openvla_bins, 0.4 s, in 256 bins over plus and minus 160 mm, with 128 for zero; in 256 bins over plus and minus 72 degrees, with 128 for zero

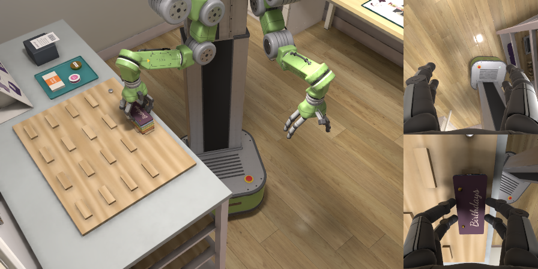R -249 -89 1674, 2 65 76, 79 -47 39, 53, tips 18 -34 147, 18 35 147, -18 35 147, -18 -35 147. L 387 -21 1569, 2 65 76, -98 16 -11, 126, tips 18 74 147, 18 -74 147, -18 -74 147, -18 74 147. Base. Camera 1285, -2 -65 -76

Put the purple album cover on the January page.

128 128 128 128 128 128 121 128 125 128 128 132 128 128 132 128 128 125 128 128 128 128 128 128 128 255 128 128 128 128 128 128 128 128 128 128 128 128 128 128 128
